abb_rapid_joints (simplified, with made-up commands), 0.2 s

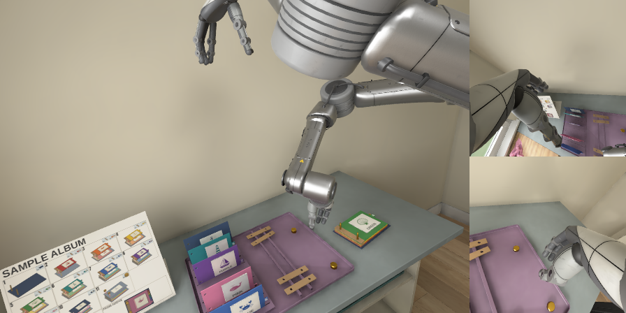R joints 90 21 -104 86 -97 91 3, 539 -47 124, 20 7 -98, -9 -99 -9, 27, tips 15 29 134, 25 72 135, 7 72 136, -11 73 132. L joints 113 43 -58 80 80 -101 59, 691 76 706, 0 0 -100, -100 0 0, 104, tips 9 10 133, 25 -112 135, 6 -113 135, -11 -113 131. Torso joints 811. Base. Camera 379 609 690, 51 -77 -38, -86 -48 -18
T_ROB_R: MoveAbsJ [90.1,21.3,-104.1,86.2,-97.1,90.7,3.3], v10, fine, tool0;
T_ROB_R: g_MoveTo 27.0;
T_ROB_R: Set_thumb [15.0,28.8,133.8];
T_ROB_R: Set_index [25.2,71.9,135.4];
T_ROB_R: Set_middle [6.7,72.0,135.6];
T_ROB_R: Set_ring [-11.5,73.1,131.6];
T_ROB_L: MoveAbsJ [112.9,43.1,-58.2,79.5,80.1,-101.0,59.3], v10, fine, tool0;
T_ROB_L: g_MoveTo 103.7;
T_ROB_L: Set_thumb [8.8,9.9,133.1];
T_ROB_L: Set_index [24.9,-112.4,134.9];
T_ROB_L: Set_middle [6.5,-112.6,135.3];
T_ROB_L: Set_ring [-11.3,-113.2,131.3];
Set_torso [810.6];
Set_base [0.0,0.0,0.0];

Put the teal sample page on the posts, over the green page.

T_ROB_R: MoveAbsJ [92.7,19.9,-104.7,82.9,-104.5,86.0,-4.1], v300, fine, tool0;
T_ROB_R: g_MoveTo 27.1;
T_ROB_R: Set_thumb [15.2,28.9,133.8];
T_ROB_R: Set_middle [6.7,71.7,135.6];
T_ROB_R: Set_ring [-11.5,73.3,131.6];
